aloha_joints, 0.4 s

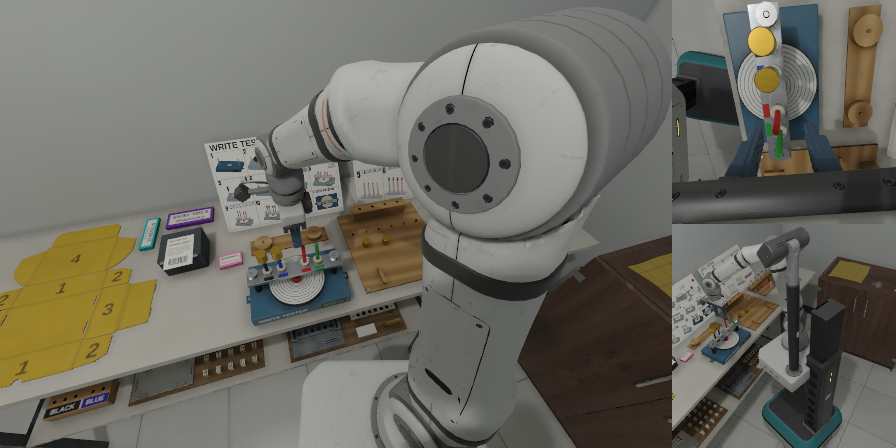R joints -36 8 116 0 56 111, 401 244 1074, 0 0 -100, 96 26 0, 42. Torso joints 514. Base. Camera 3 150 1544, 68 0 -74, 0 -100 0
[-0.623, 0.140, 2.031, -0.004, 0.973, 1.929, 0.38, 0.514, 0.000, 0.000, 0.000]

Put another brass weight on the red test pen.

[-0.352, 0.185, 2.066, -0.006, 0.892, 1.655, 0.38, 0.514, 0.000, 0.000, 0.000]
